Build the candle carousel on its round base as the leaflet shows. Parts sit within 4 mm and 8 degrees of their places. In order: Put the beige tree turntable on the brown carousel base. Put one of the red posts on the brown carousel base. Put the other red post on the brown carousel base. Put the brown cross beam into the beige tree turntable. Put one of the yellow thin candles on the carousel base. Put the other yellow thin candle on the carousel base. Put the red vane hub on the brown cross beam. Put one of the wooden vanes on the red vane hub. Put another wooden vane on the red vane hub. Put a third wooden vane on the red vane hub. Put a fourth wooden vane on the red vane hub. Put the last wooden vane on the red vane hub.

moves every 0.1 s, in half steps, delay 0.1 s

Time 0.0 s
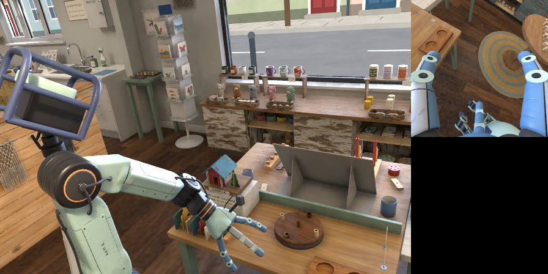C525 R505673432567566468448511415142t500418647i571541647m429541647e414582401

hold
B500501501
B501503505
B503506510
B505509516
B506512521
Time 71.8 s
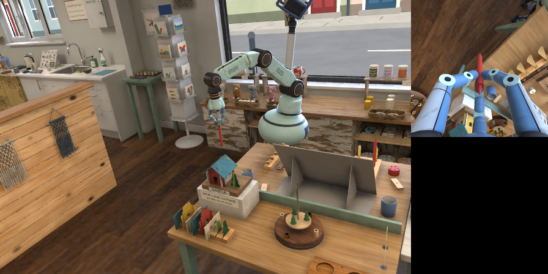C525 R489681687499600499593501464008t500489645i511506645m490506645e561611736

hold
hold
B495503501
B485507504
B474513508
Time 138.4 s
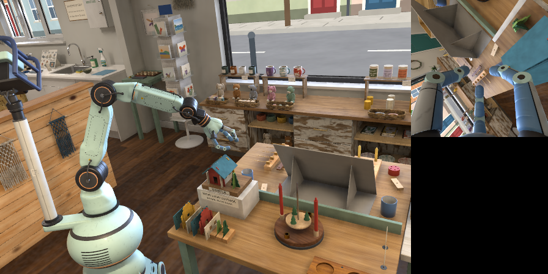C525 R504665593565576507432553551042t500471647i525515646m475514647e380590586

B563468466
B564468466
B564467466
B563467466
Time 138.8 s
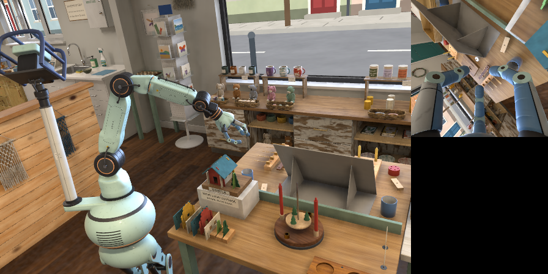C525 R517665603565576501437553557042t500471647i525515646m475514647e395590610

B561468467
B559470468
B556472470
B553474472
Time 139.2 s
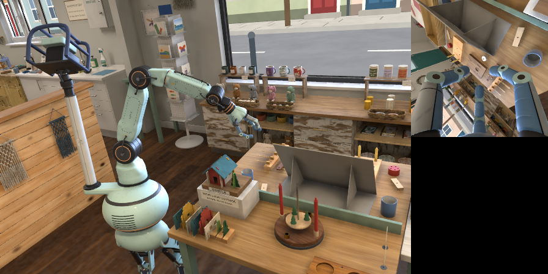C525 R534665613565576494444553563042t500471647i525515646m475514647e411590632

B549475474
B544478476
B539480479
B534483482
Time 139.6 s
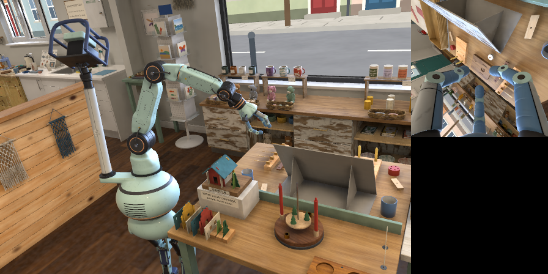C525 R546665620564576488449553567042t500471647i525515646m475514647e426590648

B529486485
B523489488
B517492491
B511495494
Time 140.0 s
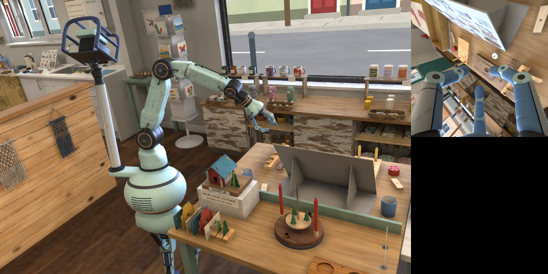C525 R553665623563576486452553569042t500471647i525515646m475514647e435590658

hold
hold
hold
R502510505501500502500
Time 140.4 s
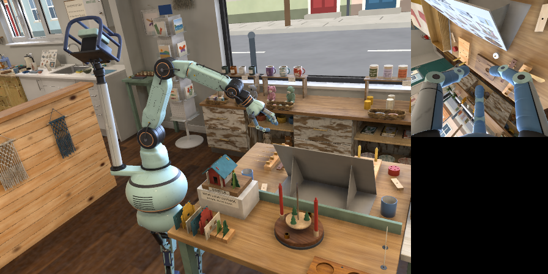C525 R554665623563576485452553570042t500471647i525515646m475514647e437590659

R509522516500498504500
R516536526500498509500
R519550533499496513500
R525566541500494520500
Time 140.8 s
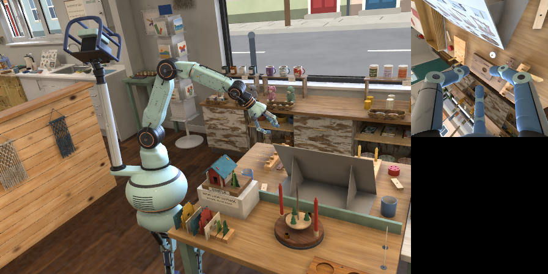C525 R555670626561578486450551570042t500471647i525515646m475514647e440591660

R529576551502492525500
R531582554502490530500
R531586556503490531500
R531588556504490533500
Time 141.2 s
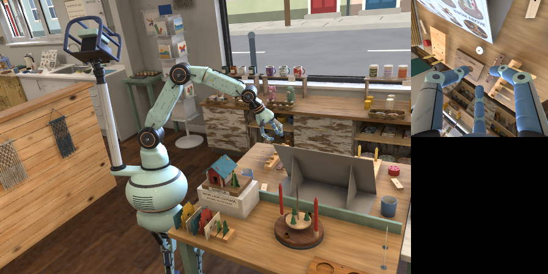C525 R562688638543590490436539566042t500471647i525515646m475514647e453599660

R532586553504488533500
R532588552506488532500
R529590551506488532500
R527588547506488528500
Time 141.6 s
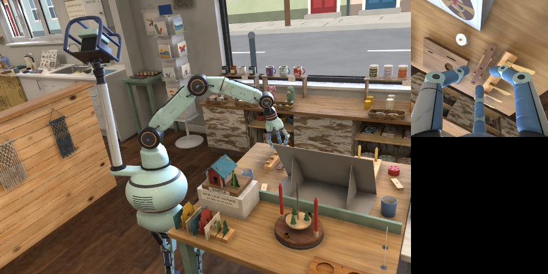C525 R568708650520598496423518561042t500471647i525515646m475514647e472616662

R526584543506490524500
R519576533505494517500
R512564523503496512500
R507546510502496505500
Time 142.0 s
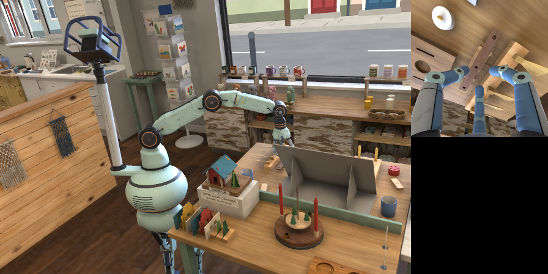C525 R572726659503600499417503556042t500471647i525515646m475514647e486639663

R503530503
R502514499
hold
hold
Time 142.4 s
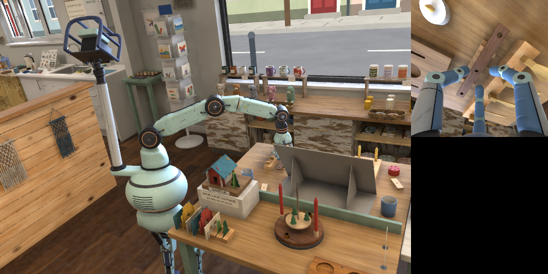C525 R573731660501600500416501555042t500471647i525515646m475514647e488647663

hold
R500506500
R500514500
R500522500
R501526502
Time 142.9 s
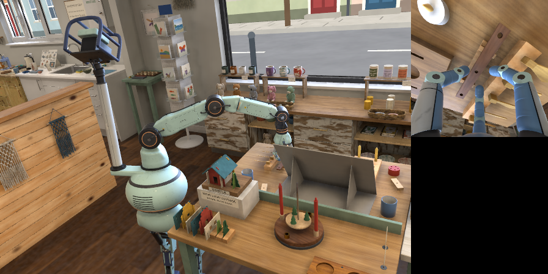C525 R573733660501600500416501555042t500471647i525515646m475514647e489647663

R501520502
R500514500
hold
hold
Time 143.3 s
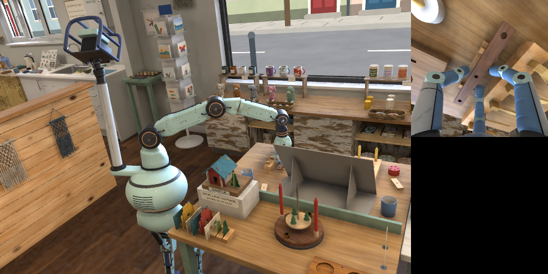C525 R573737660502600500416501555042t500471647i525515646m475514647e489649663

Rt500506500i496497500m505497500
hold
Rt500506500m505497500
Rt500506500i496498500m505497500
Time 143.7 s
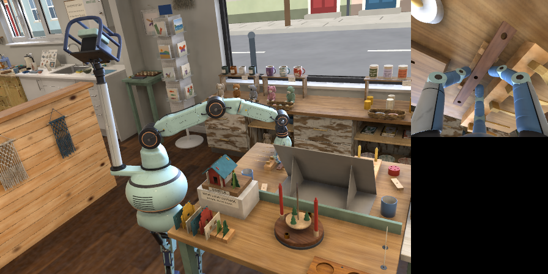C525 R573737660502600500416501555035t500475647i522513646m478513647e489649663

Rt500501499i496498500m501499499
Rt500500499i496497500
Ri496496500
Ri495496500
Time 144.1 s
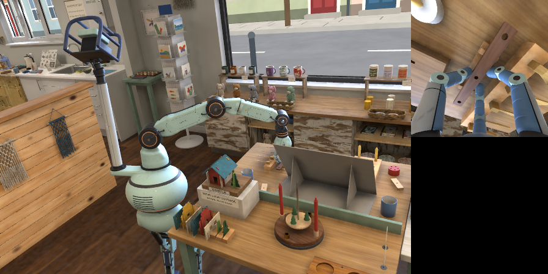C525 R573737660502600500416501555030t500476647i519512647m480512647e489649663

Ri499499499
Rt500506498i496497497m504497498
Rm505496498
hold
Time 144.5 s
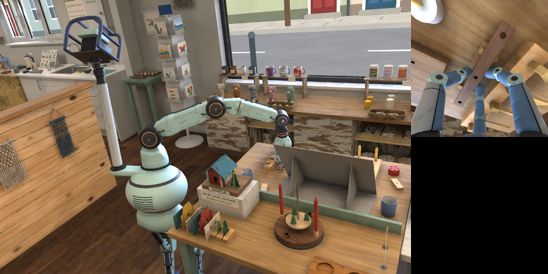C525 R573737660502600500416501555028t500476647i516510646m481511646e489649663

hold
R500488500i497496498m502498499
R500476500
R499466498
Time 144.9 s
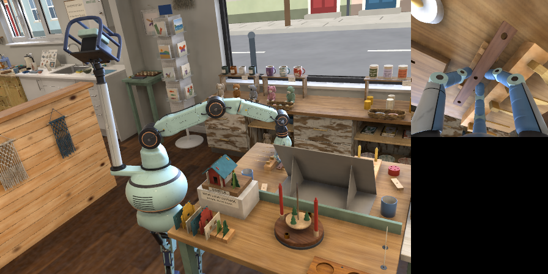C525 R573737660501600500416501555025t500476647i515511646m483511645e489649663

R498458496
R494444487
R489430476
R482416460
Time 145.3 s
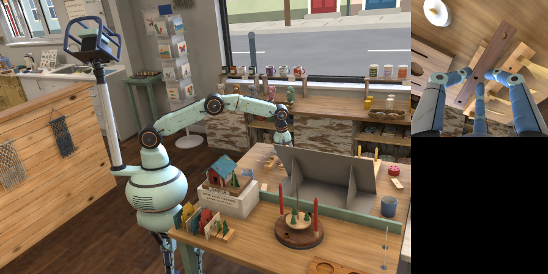C525 R573727659502600500416501555025t500476647i514510645m484511645e487643662

R475410448
R471410440501502502500
R469412435499506503500
R467416431498528501500
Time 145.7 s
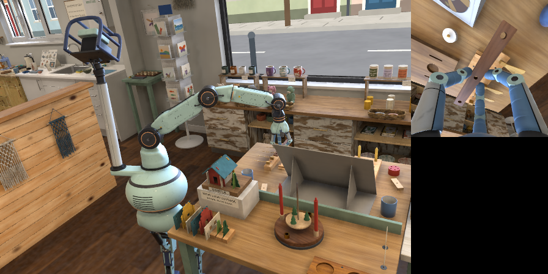C525 R567708648502600501417501555025t500476647i514510645m484511645e482631657

R467420430500552500500
R467428431501570502500
R467434431499584503500
R468442433499590503500
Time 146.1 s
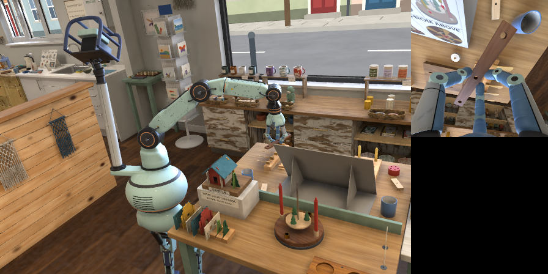C525 R560691633502600500441501581025t500476647i514510645m484511645e475621651

R470448437501590502500i498497499m501496499
R471452439500590500500
R472454438498592501500
R471458439499592503500m502498499
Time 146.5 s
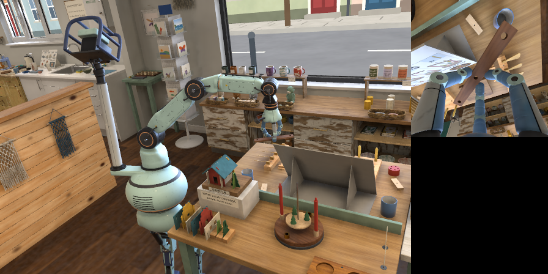C525 R554679619502600500505500600025t500476647i514510645m483510645e470615645

R472462436501592502500
R472464436500592500500
R469466435498592501500
R467466431498592501500
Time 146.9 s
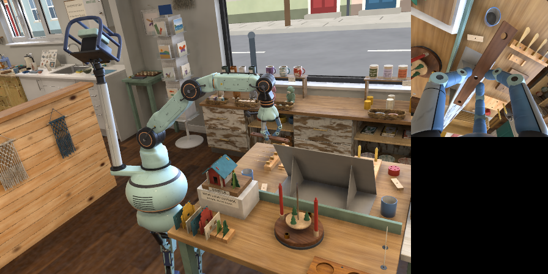C525 R547670605501600500568499573025t500476647i514510645m484511645e467614638

R466468428500590500500
R463472422500588500500
R462476420500582500500
R466484428501566502500
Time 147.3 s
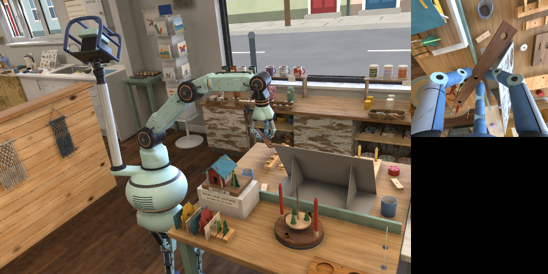C525 R541664591501600499598499521025t500476647i514510645m484511645e464614631

R471488439501550502500
R481494456498532501500
R488498473498518501500
R492500486
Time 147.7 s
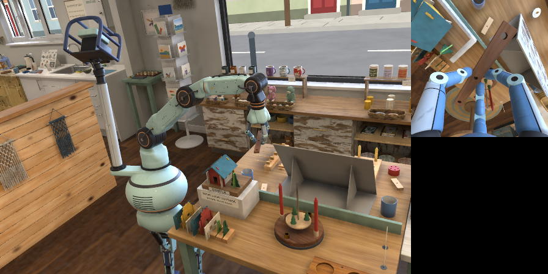C525 R533660575501600500597499474025t500476647i514510645m484511645e463617623

hold
hold
hold
hold
hold
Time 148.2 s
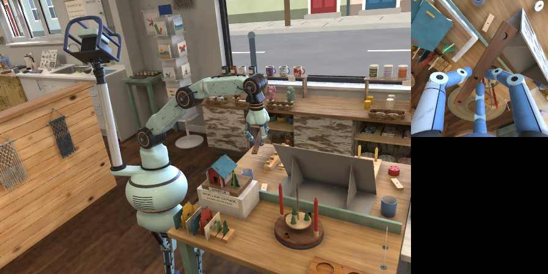C525 R532660574500600499596499471025t500476647i514510645m484511645e463617622

B498501502
B492504505
B485507510
B479510514
R498500496 B473513518
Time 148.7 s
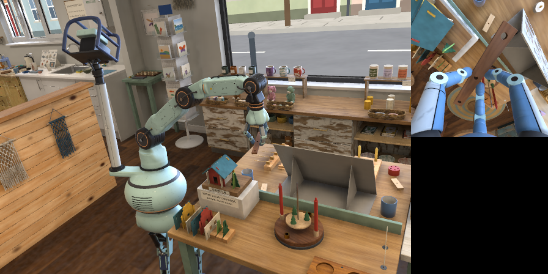C525 R532660574500600499596500472025t500476647i514510645m484511645e461617620

B468515521
B463517525
B457519528
B453521531
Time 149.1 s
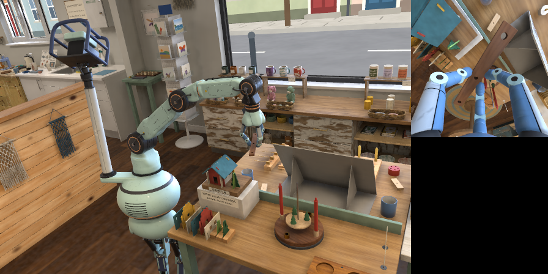C525 R527660571500600499598499479025t500476647i514510645m484511645e453617613

B449523534
B445525537
B442526539
B438527541
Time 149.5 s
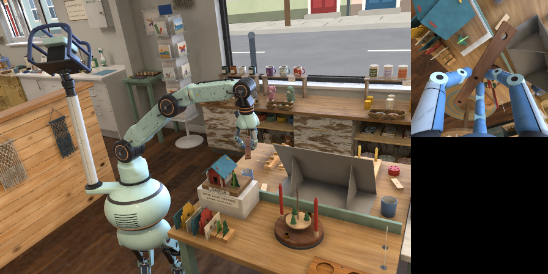C525 R520660566500600499599499489025t500476647i514510645m484511645e443617600

B436528542
B435528542
B435528543
B434529544
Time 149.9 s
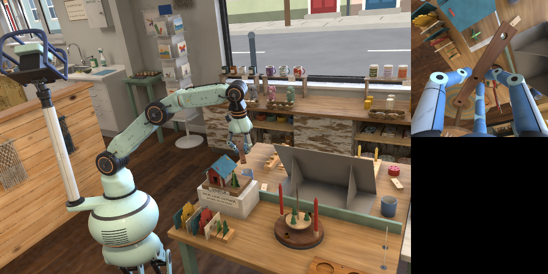C525 R512660558501600499600499502025t500476647i514510645m484511645e431617583

Ri497497499m501496499 B434529544
B434529543
Ri498496499m502498499 B437528542
B438527541
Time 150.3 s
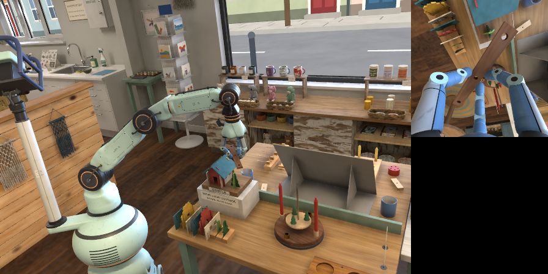C525 R505660549501600499599499515024t500476647i514511645m483510645e422617563

B441526540
B444525538
B448524535
B451522532
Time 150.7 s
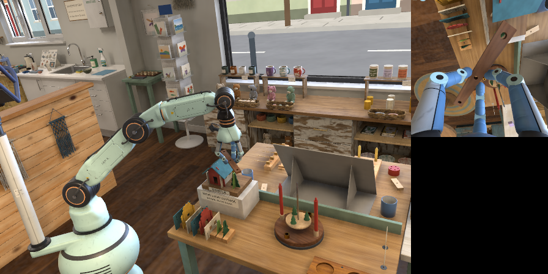C525 R500660541501600499596499527024t500476647i514510645m484511645e415617545

B456520529
B461518526
B466515522
B472513519
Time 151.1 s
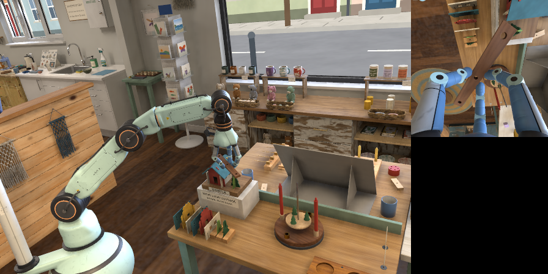C525 R497660534501600500594499535024t500476647i514510645m484511645e412617530

B478511515
B484508511
B489505507
hold
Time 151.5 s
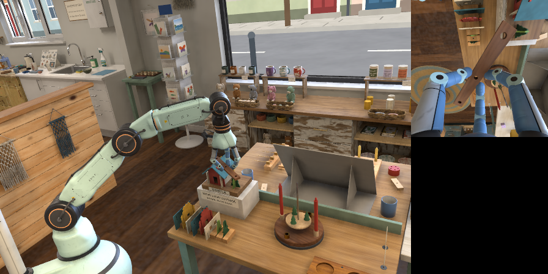C525 R495660531501600500592499540024t500476647i514510645m484511645e411617523

hold
hold
hold
hold
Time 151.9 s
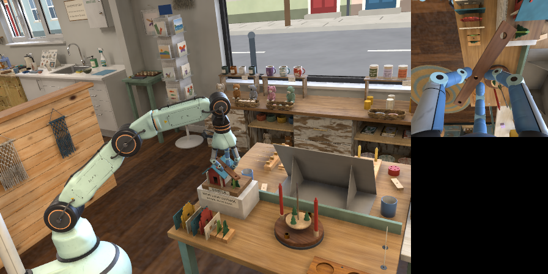C525 R495660531501600500592499540024t500476647i514510645m484511645e411617522

hold
B496498502
B488495506
B478491512
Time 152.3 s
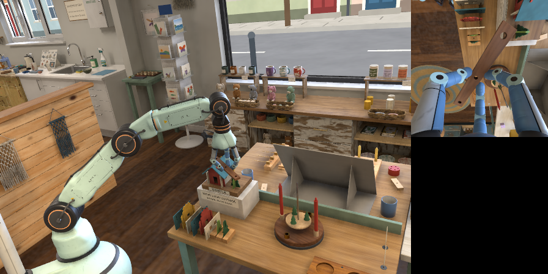C525 R495660530501600500592499540024t500476647i514510645m484511645e411617521

B469487516
B461484520
B454481524
B448478527
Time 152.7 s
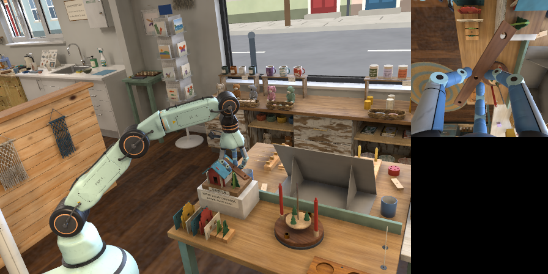C525 R504660528501600499590499545024t500476647i514510645m484511645e421617516

Rm501497499 B443476530
B440474532
B438473533
B438473533
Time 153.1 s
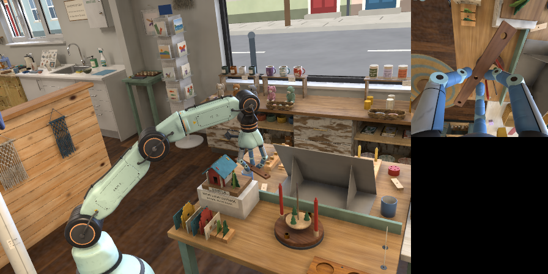C525 R522660525501600500585499552024t500476647i514510645m484511645e439617505

B439474532
B442475531
B446477528
B451479526
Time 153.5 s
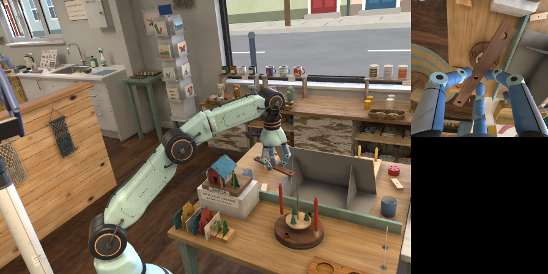C525 R542660523501600500580499560024t500476647i514510645m484511645e461617495

B457482523
B464485519
B472489514
B481492510
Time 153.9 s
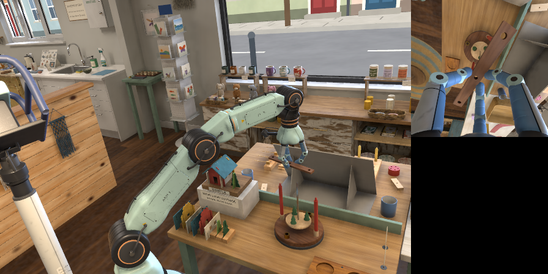C525 R556661524501600500575500566024t500476647i514510645m484511645e477617490

B491496505
hold
hold
hold
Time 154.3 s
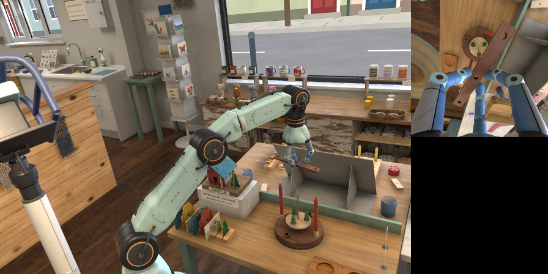C525 R559661524501600500574500567024t500476647i514510645m484511645e482617489

hold
hold
hold
hold
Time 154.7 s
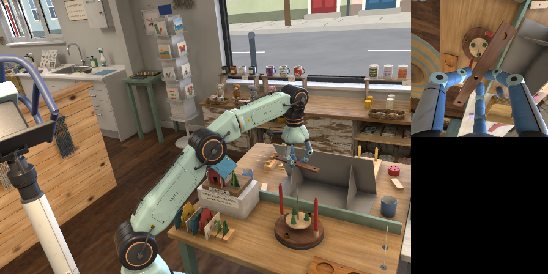C525 R559660524501600500574499567024t500476647i514510645m484511645e482617489

R500510500
R502524499
R503540501498500501500
R505552502496500502500
